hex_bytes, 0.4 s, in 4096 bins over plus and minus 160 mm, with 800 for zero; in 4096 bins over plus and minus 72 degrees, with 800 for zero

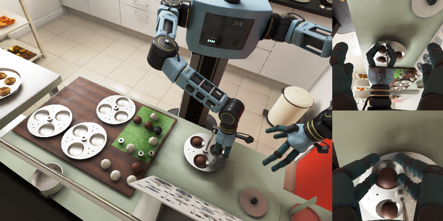R 291 723 428, 16 99 -7, -45 1 -89, 21, tips 19 -19 130, 19 19 130, -19 23 131, -19 -24 131. L 405 586 363, -36 92 14, -37 0 -93, 112, tips 19 66 131, 19 -66 131, -19 -66 131, -19 66 131. Base. Camera 776, 7 76 65, 100 -9 0

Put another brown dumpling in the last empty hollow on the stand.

7F0810814800800800A7180079280780087280E80086280B80079080C800800800800800800000800800800800800800800800800800800800800800800
